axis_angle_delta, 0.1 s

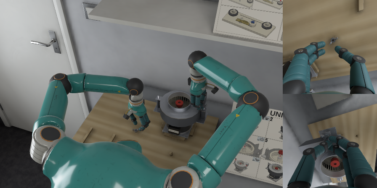R 511 -148 195, -1 -9 -100, -98 21 -1, 0, tips 0 -2 144, 12 5 145, -12 -4 143. L 433 106 60, 0 0 -100, 33 94 0, 24, tips 0 22 146, 12 -20 147, -12 -20 147. Base. Camera -441 -353 1207, 64 32 -70, 39 -92 -6

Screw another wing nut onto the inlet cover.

right position: 0.0 0.0 0.0; rotation: -0.25 0.87 0.43 0.1; gripper: 0.0; thumb: 0.0 1.7 -0.9; index: 0.0 -2.4 -1.5; middle: 0.0 -1.1 -0.7
left position: 0.1 0.1 -1.3; rotation: -0.07 0.00 1.00 0.4; gripper: 2.4; thumb: 0.0 0.0 -0.1; index: 0.0 0.0 -0.1; middle: 0.0 0.0 -0.1
base: 0.0 0.0 0.0
